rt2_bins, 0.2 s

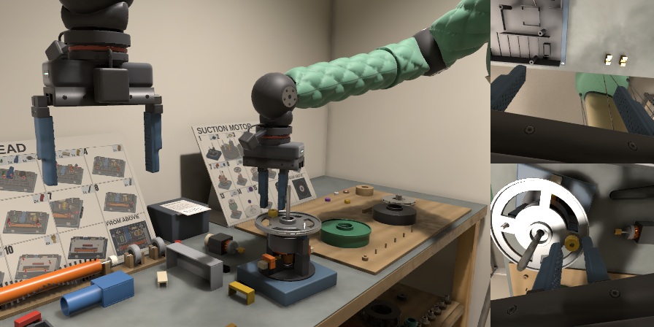R 573 35 974, 0 -1 -100, 88 48 0, 26. L 456 407 1106, 0 0 -100, 0 -100 0, 110. Base. Camera -29 580 1204, 77 -61 -18, -62 -79 1

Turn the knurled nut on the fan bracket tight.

0 128 127 128 130 129 212 195 128 128 128 128 128 128 0 128 128 128
